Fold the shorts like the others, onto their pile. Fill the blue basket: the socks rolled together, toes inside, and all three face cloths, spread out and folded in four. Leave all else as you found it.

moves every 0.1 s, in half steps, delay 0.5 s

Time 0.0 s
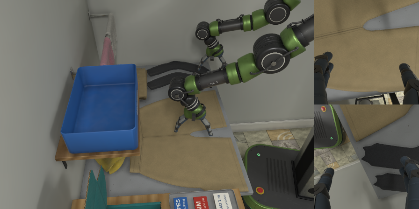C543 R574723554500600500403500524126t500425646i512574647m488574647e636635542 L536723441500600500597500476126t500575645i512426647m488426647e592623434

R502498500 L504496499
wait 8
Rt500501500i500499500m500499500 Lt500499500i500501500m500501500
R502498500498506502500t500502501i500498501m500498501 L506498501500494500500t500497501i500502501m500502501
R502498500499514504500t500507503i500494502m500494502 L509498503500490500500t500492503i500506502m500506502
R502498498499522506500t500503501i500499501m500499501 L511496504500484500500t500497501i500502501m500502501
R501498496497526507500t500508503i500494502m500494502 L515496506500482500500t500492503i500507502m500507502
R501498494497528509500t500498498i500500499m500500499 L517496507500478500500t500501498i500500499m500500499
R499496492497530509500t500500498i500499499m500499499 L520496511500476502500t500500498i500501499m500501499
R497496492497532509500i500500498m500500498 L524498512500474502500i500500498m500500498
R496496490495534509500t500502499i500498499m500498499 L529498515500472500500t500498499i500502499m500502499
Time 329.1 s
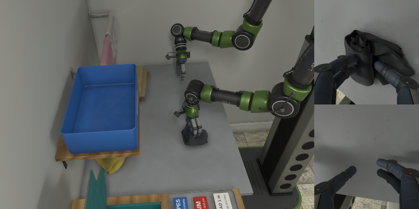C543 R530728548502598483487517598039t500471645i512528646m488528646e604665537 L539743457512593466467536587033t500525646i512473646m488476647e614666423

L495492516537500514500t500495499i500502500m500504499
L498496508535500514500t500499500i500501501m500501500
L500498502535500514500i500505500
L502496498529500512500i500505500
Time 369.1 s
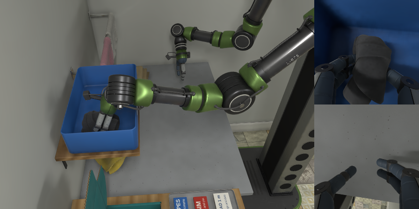C543 R531728548502598483487517598039t500471645i512528646m488528646e604665536 L449666401455589498496500600033t500526645i512476647m488477646e558637403

Lt500503500i500497500m500497500
Lm500497500
hold
Lt500501500i500499500
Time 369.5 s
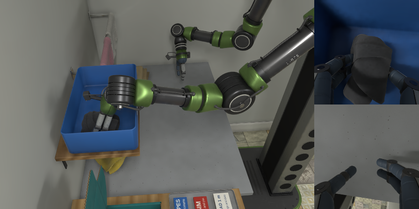C543 R530728548502598483487517598039t500471645i512528646m488528646e604665536 L449666401455589498496500600045t500532645i512469647m488470647e558637403

Lt500503500i500497500m500497500
Lm500497500
hold
hold
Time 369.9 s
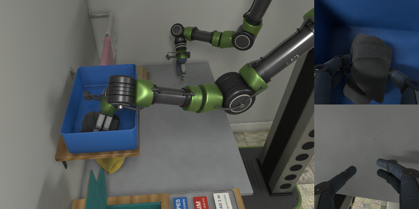C543 R531728548502598483487517598039t500471645i512528646m488528646e604665536 L449667401455589498496500600051t500535645i512467647m488467646e558637403

Lt500503500i500497500m500496500
L502498502i500497500
hold
Lm500499500
Lt500503500i500496500m500497500
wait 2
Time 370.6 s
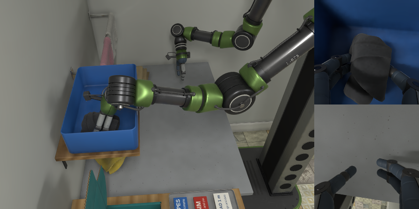C543 R531728548502598483487517598039t500471645i512528646m488528646e604665536 L449667401455589498496500600059t500539645i512463647m488462646e558637403

Li500499500m500499500
Lt500503500i500497500m500497500
Lt500503500
hold
Lt500501500i500499500m500499500
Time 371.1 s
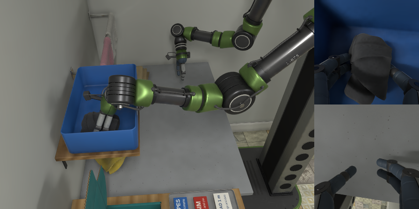C543 R531728548502598483487517598039t500471645i512528646m488528646e604665536 L449666401455589498496500600068t500543645i512458647m488458646e558637403

Lt500503500i500497500m500497500
L502498502t500503500
Lm500497500
Lt500501500i500499500m500499500
Lt500503500i500497500m500496500
Lt500503500
Li500497500m500497500
Lt500501500i500499500m500499500
Lt500503500i500496500m500497500
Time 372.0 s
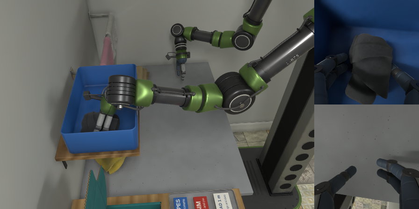C543 R531728548502598483487517598039t500471645i512528646m488528646e604665536 L449667402455589498496500600076t500547645i512454647m488454646e558637403

Lt500503500
Li500497500
hold
L504492500t500501500
L506484500
L508468500
L510454501
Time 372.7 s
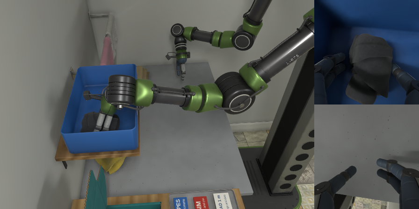C543 R531728548502598483487517598039t500471645i512528646m488528646e604665536 L449666402455589498496500600087t500552645i512448647m488449647e558637403

L514440501
L516432501t500499500m500501500
L520424503500500504500t500497500i500502500m500502500
L526416504500500508500t500493500i500504500m500505500
L533408508499500512500t500498500i500501500m500502500
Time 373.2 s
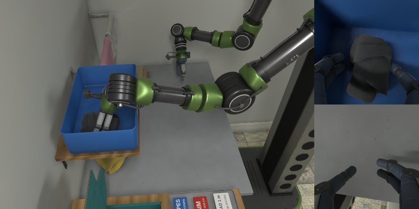C543 R530728548502598483487517598039t500471645i512528646m488528646e604665536 L450664402455589498496500600088t500553646i512448647m488448647e558637403

L539402512499500516500t500494500i500505500m500506500
L539410516499500516500t500501500i500502500m500501500
L535424514499500516500i500501500
L525448511501500512500m500498500
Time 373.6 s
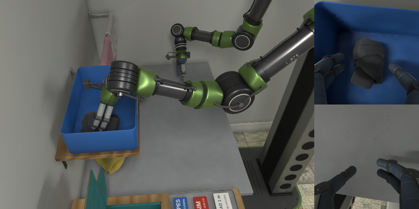C543 R530728548502598483487517598039t500471645i512528646m488528646e604665536 L452653402454589498496500600085t500551645i512449647m488449646e557636402

L514470505500500508500
Lm500499500
hold
hold
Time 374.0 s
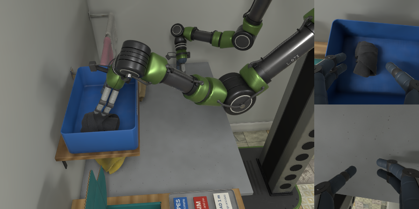C543 R531728548502598483487517598039t500471645i512528646m488528646e604665536 L457638404446584497496500600077t500547646i512452647m488454647e559638403

R502498500500500502500t500499500i500501500m500501500 L504498500t500499500m500501500
R502498498504496506500 L516498503494504504500t500497500i500502500m500502500
R502496496509492512500 L530498506486508509500t500493500i500505500m500505500
R500494492513488517500m500501500 L555496511481510513500t500498500i500501500m500502500
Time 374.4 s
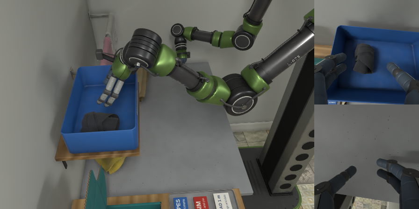C543 R530728548502598483487517598039t500471645i512528646m488528646e604665536 L459633405443582498496500600080t500549646i512452647m488452647e560639403

R497492488515486523500t500499500i500501500m500501500 L577494516475512515500t500495500i500504500m500505500
R493488484518484527500 L599492520473514518500t500502500i500500499m500499500
R493486480518482527500t500499500i500501500m500501500 L614492524469516520500t500501500i500501500m500501500
R489484477520480529500i500501500 L618492525467518520500m500499500
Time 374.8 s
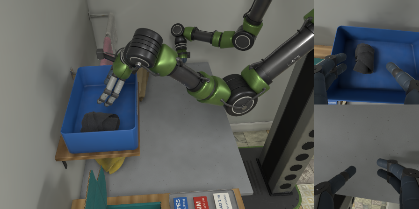C543 R530728548500599485485515598041t500470645i512528646m488528646e605665536 L461633405441581496497502600075t500546646i512454647m488454647e561640404

R489484475522480531500t500499500i500501500m500501500 L614494526467518520500t500499500i500501500m500501500
R486482473522478533500i500501500m500501500 L602494526467518520500t500495500i500504500m500504500
R484480471524478535500t500499500i500501500m500501500 L586498527469516520500t500498500i500502500m500502500
R484480467524478535500t500499500i500501500m500501500 L567504524469516520500t500497500i500503500m500503500
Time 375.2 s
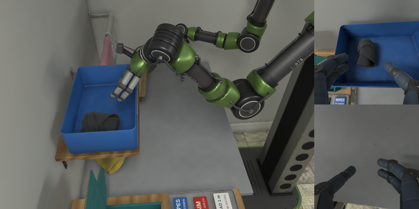C543 R529727546488599493476504597042t500470645i512529646m488529646e611666532 L474632408433574490504517598072t500545646i512456646m488456647e571649407

R482480465524476537500t500499500i500501500m500502500 L552512525471516518500t500501500i500501500m500501500
R482478465524476537500t500499500i500501500m500501500 L541524524471514518500m500500501
R480478463526476539500t500499500i500502500m500501500 L536536526473514518500t500499500m500501500
R482478463526476539500t500499500m500501500 L534550526473514518500t500499500m500501500
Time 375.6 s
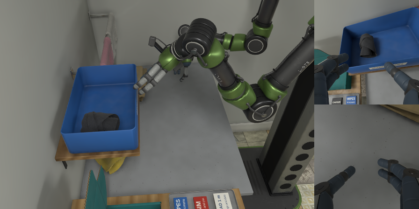C543 R526724542471596503465487593044t500469645i512530646m488530646e618667529 L491631412424563484510536593067t500542646i512458647m488458647e585657412

R482480461526476539500t500499500 L534560526471516518500m500500499
R480478463524476537500t500499500m500501500 L532570526471514518500i500501500m500501500
R480478463524476537500t500498500i500501500m500501500 L530576526471514518500
R482480463524476535500m500501500 L526582527473514518500t500496500i500503500m500503500
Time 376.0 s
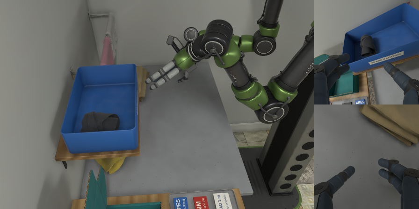C543 R522721537452587511458466585046t500468645i512531646m488531646e626667527 L498634416416552482513551585067t500543646i512459647m488459647e597663415

R482482463524476535500i500501500m500502500 L524584527473516518500t500498500m500502500
R482482461524478535500i500501500 L520586529473516518500t500496500i500503500m500503500
R480482459524478535500t500499500i500501500 L516584527473516520500t500499500i500501500m500501500
R477482455524476537500i500501500 L512580527473514520500
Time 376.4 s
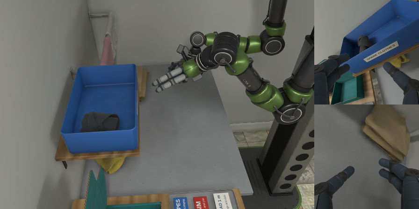C543 R519717531433573514457446573048t500467645i512532646m488532646e634666527 L503644420410540481514565575065t500542646i512459647m488460647e616666418

R475480451524476537500t500499500i500502500m500501500 L509576525473514520500
R473480447524476537500 L506572528471514518500
R473478443526476537500t500499500m500502500 L502572528471516518500
R470478440526474539500m500501500 L498574530469516520500
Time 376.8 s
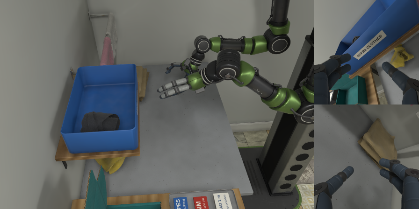C543 R515714524419557514460429559051t500466645i512533646m488533646e639665528 L505658425405528484512577563060t500539646i512462647m488462647e633667417

R470478438526474539500t500498500i500501500m500502500 L494576532469518520500
R470478438526474539500m500501500 L490578535467518522500
R470478440526476537500i500502500m500501500 L488578535467518522500
R471480442524476537500i500501500m500501500 L486578535467518522500
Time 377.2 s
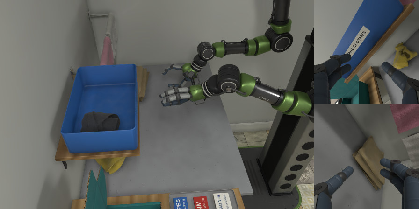C543 R510711516408538509470415543052t500465645i512535646m488534646e641665531 L506670429402516488508587549060t500539646i512462647m488462647e642665415

R471480444524476535500t500499500i500502500 L486576533467518520500
R475482447522476535500i500501500m500501500 L486572531469516520500
R477484451522478533500t500498500i500501500m500502500 L486566529471516518500
R482486459520480531500i500501500 L488558527473516518500
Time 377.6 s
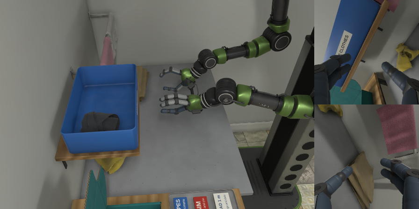C543 R505707506401517500484405526055t500463645i512535646m488535646e639665533 L504682434400503496501595532060t500539646i512462647m488462647e644665414

R484488465520482527500 L489548523473514516500
R489490475517484525500i500501500 L493536516477512515500
R493494482515486521500 L495526510481510513500
R498496492511490515500 L498514506486508509500
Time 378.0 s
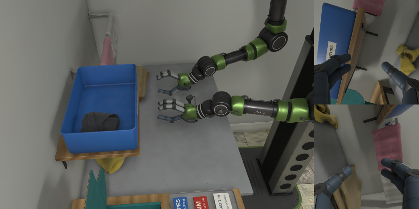C543 R500703497401498488500401512057t500462645i512537646m488536646e635666533 L501694440401491506492599515060t500539646i512462647m488462647e641666414

L500506502492504504500
hold
hold
hold
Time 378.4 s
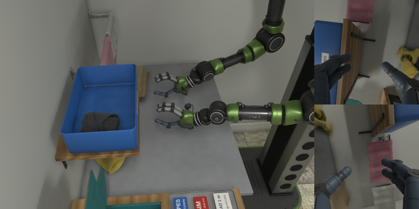C543 R497702492404486478514401503059t500461645i512537646m488537646e632666532 L499700443402484515484599502060t500539646i512462647m488462647e637666415

hold
hold
hold
hold
hold
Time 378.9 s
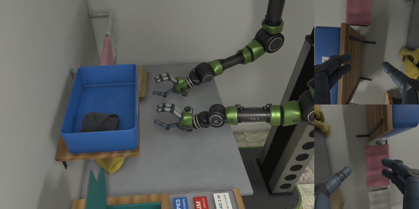C543 R497701492405483475518402501059t500461645i512537646m488537646e631666531 L499701443403483517482598499060t500539646i512462647m488462647e636666415

B500497500
B502486500
B504471500
B506456499
B507447499
B507442499
B507444499
B506450499
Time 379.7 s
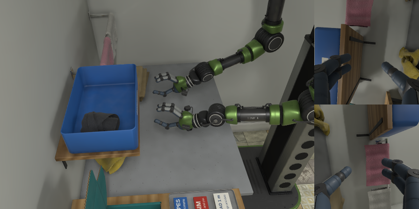C543 R497701495405483475518402500059t500461645i512537646m488537646e630666537 L499701447403483517482598500060t500539646i512462647m488462647e635666421

B505461499
B503475500
hold
hold
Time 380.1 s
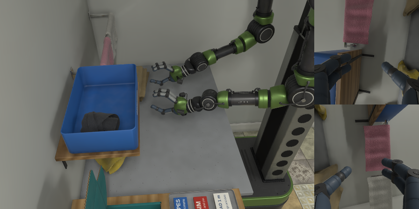C543 R492702522405483476517402501059t500461645i512537646m488537646e627666560 L494701473403483517482598499060t500539646i512462647m488462647e631666444

Rt500499500i500501500m500501500 L502498492t500501500m500499500 B500500500
R494496496500498502500 L494496496500498502500
R482496503t500498500i500502500m500502500 L482492505500496502500t500502500i500499500
R462492504500496504500 L466488506500492504500m500499500
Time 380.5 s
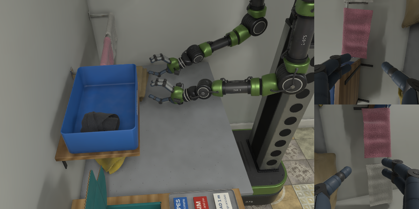C543 R490702534405483476517402501059t500461645i512537646m488537646e625666572 L492701485403483517482598499060t500539646i512462647m488462647e629666455

R446488497500494504500i500502500 L452484499502490504500t500502500i500498500m500498500
R427484490502494506500 L433480492502488506500
R413480487502492506500t500499500i500502500m500502500 L421476487504488506500
R401478486502492506500 L411474487502488506500t500501500m500499500
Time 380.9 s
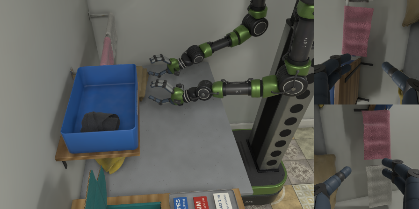C543 R490701532405482475518402501061t500460645i512538646m488538646e624666571 L492701483403482516482598499061t500539646i512462647m488462647e628666455

R395476488502492506500t500498500 L405472490502488506500t500501500i500499500m500498500
R393476491500494506500 L401472492502488506500
R395476492500494506500i500502500m500502500 L401472492502488506500t500502500i500498500
R399478492500494504500 L405474494502490506500
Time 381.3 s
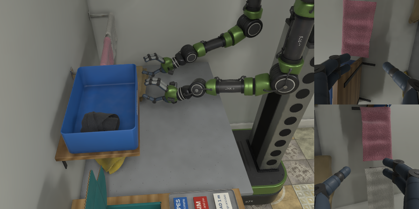C543 R479699531406480472521402501063t500459645i512540646m488539646e615667569 L482698483403479510479598499064t500541646i512460647m488460647e620667458

R407480494502494504500m500501500 L411478493502490504500t500501500
R412484495 L418482495
R418486497 L422484495
R428488496 L430486496
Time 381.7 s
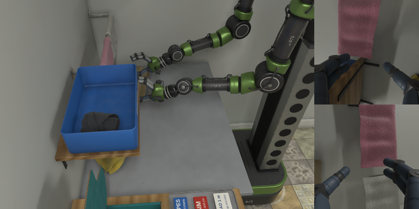C543 R462696529408477468524403501066t500458645i512541646m488541646e598666565 L466694481403476504476597499066t500542646i512459647m488459647e605666461

R444486497 L442486498
R464480498 L464482498
R484472499 L484474499
R496462500 L498464500
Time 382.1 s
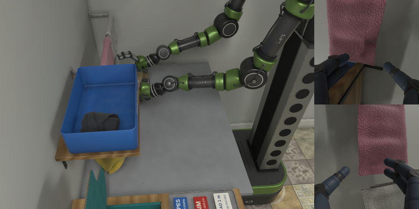C543 R447693528410475465526404501067t500458645i512542646m488542646e582661563 L452691480403474499474597499067t500543646i512458647m488459647e591663464

R504458500 L504458500
R504460500 L504458500
R502466500 L502466500
L500478500
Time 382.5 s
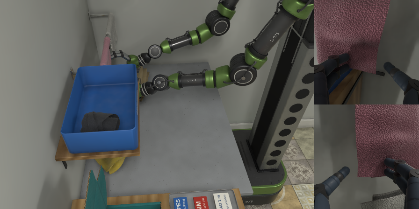C543 R439691528410475465526403501067t500458645i512542646m488542646e575658561 L444689480403474499474597499067t500543646i512458647m488459647e584660465

R502488500
hold
hold
hold
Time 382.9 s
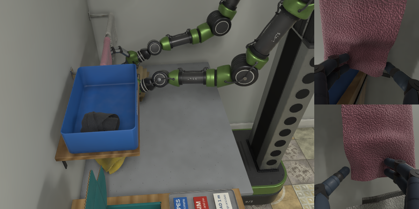C543 R439685528410476465526403501067t500458645i512542646m488542646e577659562 L444683480403474499474597499067t500543646i512458647m488459647e585661464

hold
hold
hold
hold
Rt500497500i500503500m500503500 Lt500502500i500498500m500498500
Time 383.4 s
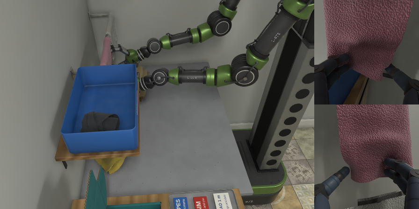C543 R439683528410476465526403501067t500458645i512542646m488542646e577659562 L444681480403474499474597499067t500543646i512458647m488459647e586661464

R502500500t500496500m500504500 L502500500500500502500t500504500i500496500m500496500
R502502502500500502500t500494500i500505500m500505500 L504502502
R504504502t500497500i500503500 L504506502t500504500i500496500m500496500
R504504502500500504500t500495500i500505500m500505500 L504506504500500504500
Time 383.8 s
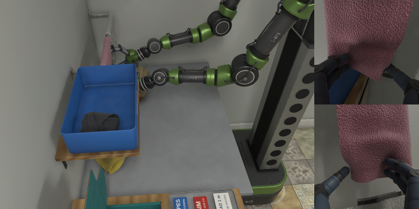C543 R439683528410476465526403501067t500458645i512542646m488542646e577659562 L444681480403474499474597499067t500543646i512458647m488459647e586661464

R506506502 L502508504t500503500i500496500m500496500
R506506504500500504500t500494500i500506500m500506500 L502510504500500504500
R506506504t500497500i500503500m500503500 L502512504t500503500i500496500m500496500
R506506504500500504500t500494500i500506500m500506500 L504510504500500504500
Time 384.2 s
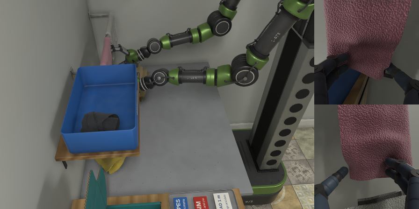C543 R439684528410475465526404501075t500453645i512546646m488546646e577659562 L444682480404474499474596499074t500546646i512455647m488455647e586661465

R504506502t500497500i500503500m500503500 L504510504t500504500i500497500m500496500
R504506502500500504500t500494500i500506500m500506500 L504510504498500504500
R504504502t500497500i500503500m500503500 L504508504t500504500i500497500m500497500
R504504502t500494500i500506500m500506500 Lm500498500
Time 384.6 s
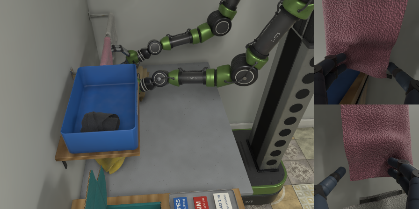C543 R439685528410474465528404501086t500448645i512551646m488551646e577659562 L444684481404472499472596500081t500549646i512451647m488452647e585661465

R504502500498500502500i500505500 L502504502500500502500i500498500
hold
hold
hold
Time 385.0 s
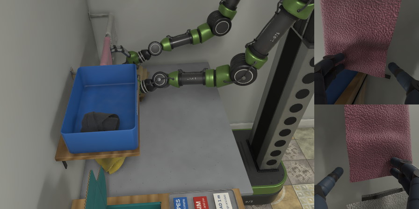C543 R440686529411472465530405501096t500443645i512556646m488556647e577659562 L444685481405470499470595499088t500553646i512448647m488448647e584660465

hold
hold
hold
hold
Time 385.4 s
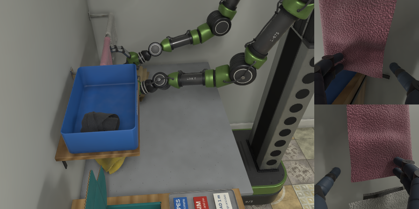C543 R440687529411471465531405501105t500438645i512561647m488560647e576659562 L444686482405469499469595499091t500555646i512447647m488447647e584660465

R504496500
hold
hold
hold
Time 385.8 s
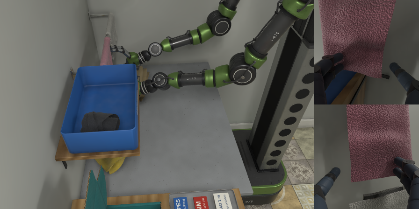C543 R440687529411471465531405501105t500438645i512561647m488560647e576659562 L444686482405469499469595499091t500555646i512447647m488447647e584660465

hold
hold
L504496500
R502496500
